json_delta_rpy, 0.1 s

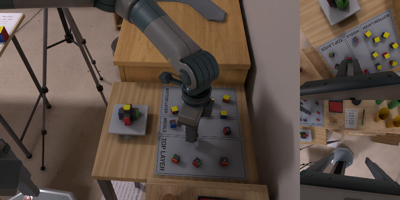R 422 -132 1196, 0 0 -100, 0 -100 0, 128. L 655 262 895, 0 0 -100, 24 97 0, 17. Base. Camera 648 -197 1603, -14 62 -77, 98 17 -5

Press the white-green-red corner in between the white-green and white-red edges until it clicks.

{"left": {"position": {"x": -15.0, "y": -1.3, "z": 4.4}, "rotation": {"roll": 0.1, "pitch": -0.1, "yaw": 9.0}, "grip": 0.07}}
